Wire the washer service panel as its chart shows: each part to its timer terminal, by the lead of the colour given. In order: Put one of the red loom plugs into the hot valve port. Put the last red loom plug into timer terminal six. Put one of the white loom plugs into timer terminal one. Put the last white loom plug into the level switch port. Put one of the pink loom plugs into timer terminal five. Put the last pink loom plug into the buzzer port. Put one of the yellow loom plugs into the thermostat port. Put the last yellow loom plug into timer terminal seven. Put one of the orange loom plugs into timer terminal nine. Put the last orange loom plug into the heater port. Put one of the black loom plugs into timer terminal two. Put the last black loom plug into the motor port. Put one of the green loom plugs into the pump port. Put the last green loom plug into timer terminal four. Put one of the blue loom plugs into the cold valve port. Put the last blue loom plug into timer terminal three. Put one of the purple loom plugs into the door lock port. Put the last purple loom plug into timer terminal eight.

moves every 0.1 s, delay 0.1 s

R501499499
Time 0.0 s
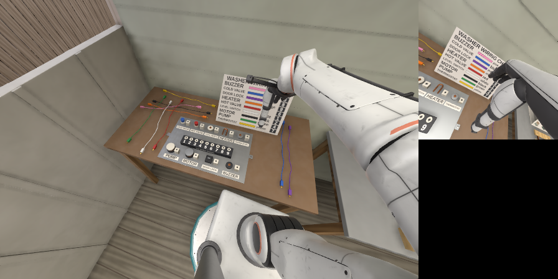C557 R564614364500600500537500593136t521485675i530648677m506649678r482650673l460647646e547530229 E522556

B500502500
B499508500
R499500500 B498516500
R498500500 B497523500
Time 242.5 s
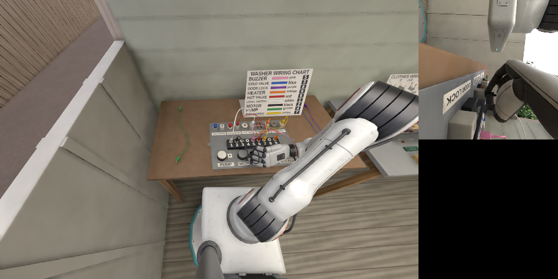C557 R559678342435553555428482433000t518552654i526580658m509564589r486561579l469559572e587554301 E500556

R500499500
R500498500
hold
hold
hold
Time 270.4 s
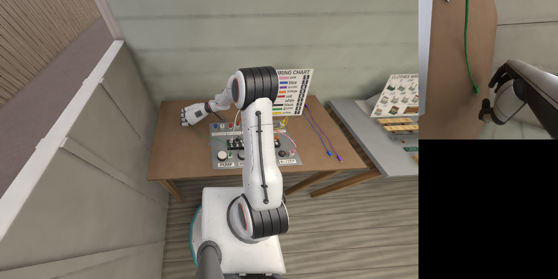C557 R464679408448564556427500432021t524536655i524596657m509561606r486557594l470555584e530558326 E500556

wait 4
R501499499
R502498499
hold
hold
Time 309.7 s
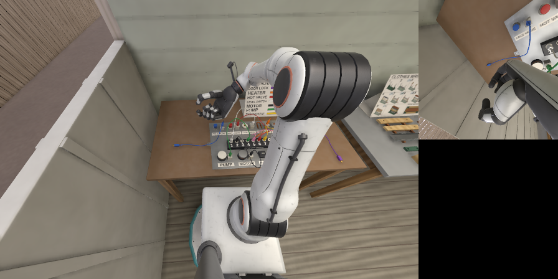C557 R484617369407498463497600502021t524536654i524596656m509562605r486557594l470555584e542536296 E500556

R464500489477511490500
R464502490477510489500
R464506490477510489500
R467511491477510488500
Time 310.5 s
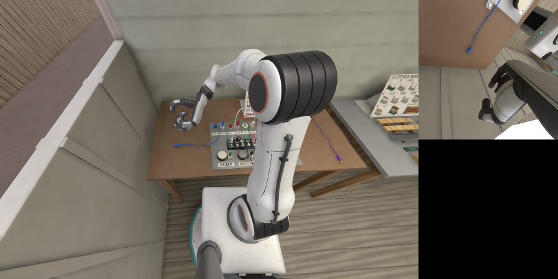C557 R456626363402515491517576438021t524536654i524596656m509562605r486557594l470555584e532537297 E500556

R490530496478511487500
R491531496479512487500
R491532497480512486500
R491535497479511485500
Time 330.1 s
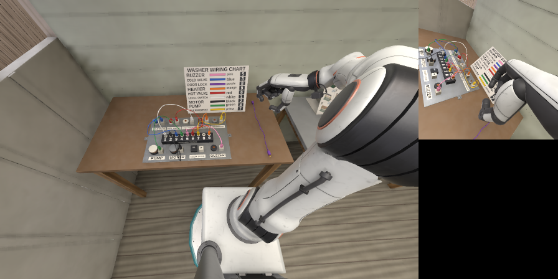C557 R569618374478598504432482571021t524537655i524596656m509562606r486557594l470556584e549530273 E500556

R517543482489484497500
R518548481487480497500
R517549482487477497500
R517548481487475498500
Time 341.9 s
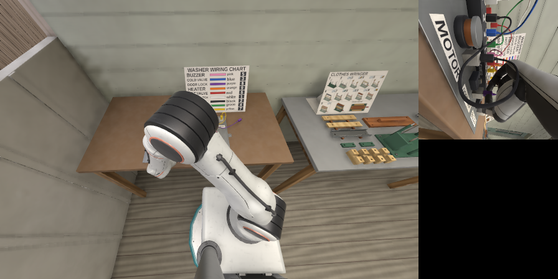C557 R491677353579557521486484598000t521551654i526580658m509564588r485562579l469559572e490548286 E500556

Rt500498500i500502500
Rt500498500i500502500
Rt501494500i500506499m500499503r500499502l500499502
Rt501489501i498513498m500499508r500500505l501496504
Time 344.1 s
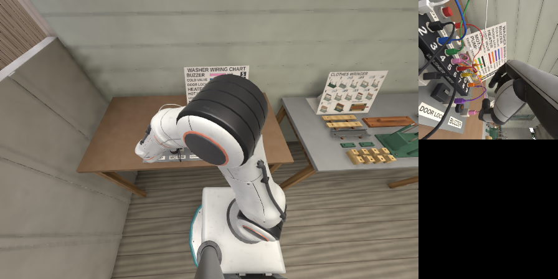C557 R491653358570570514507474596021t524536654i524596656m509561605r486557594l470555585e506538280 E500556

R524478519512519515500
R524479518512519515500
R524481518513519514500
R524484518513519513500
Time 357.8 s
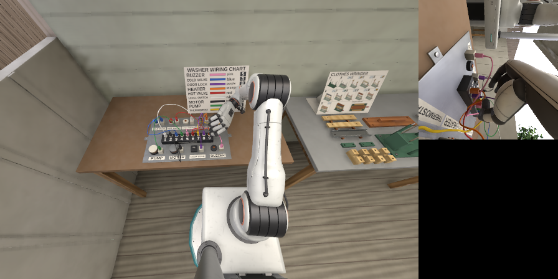C557 R501664377417555492499484401022t524536655i524597656m508562607r486557593l469555584e545567333 E500556

R530451505508507499500
R526451511513508499500
R519454521516507498500
R510458532517506497500
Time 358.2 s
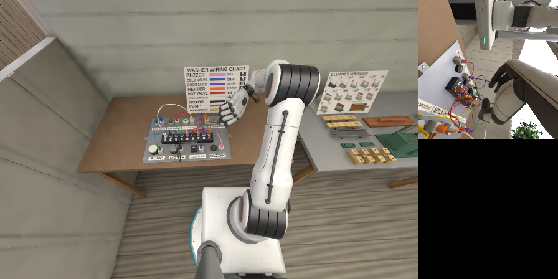C557 R514643381418556507490497401021t524537655i524597656m508562606r486557593l469555584e551553321 E500556

R503464540517504497500
R498471540516502498500
R496478537514501499500
R497487529510501500500
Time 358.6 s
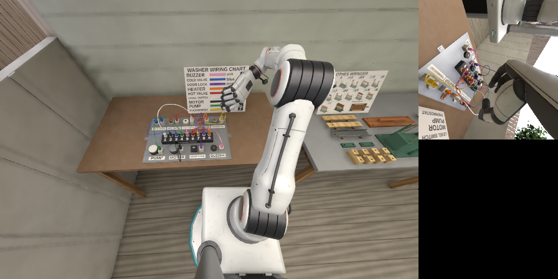C557 R516628399421556526484522404021t524537655i524597656m508562606r486557593l469555584e551549317 E500556

R498499519506501500500
R499505510
hold
hold
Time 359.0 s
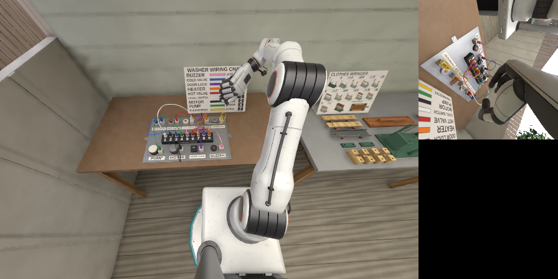C557 R515626409421553531484531406021t524537655i524597656m508562606r486557593l469555584e550552320 E500556

hold
hold
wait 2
R500499498
hold
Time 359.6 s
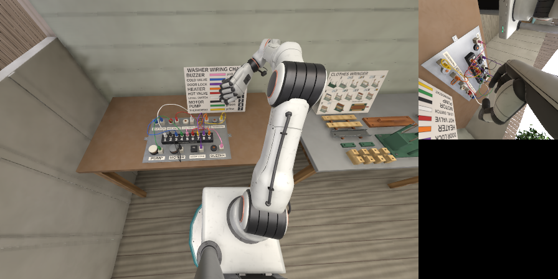C557 R515626409421553532483532407021t524537655i524597656m508562606r486557593l469555584e550552319 E500556

hold
hold
hold
hold
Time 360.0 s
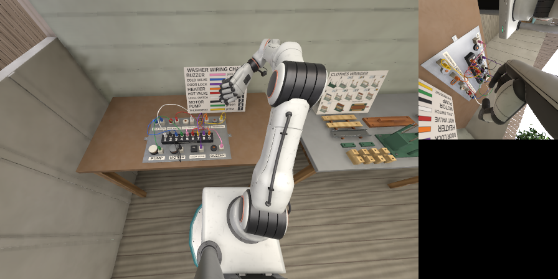C557 R515626409421553532483532407021t524537655i524597656m508562606r486557593l469555584e550552319 E500556

hold
hold
hold
hold
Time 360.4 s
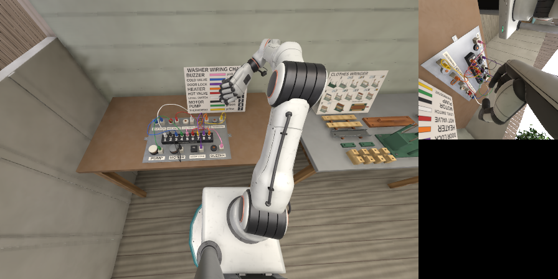C557 R515626409421553532483532407021t524537655i524597656m508562606r486557593l469555584e550552319 E500556

done
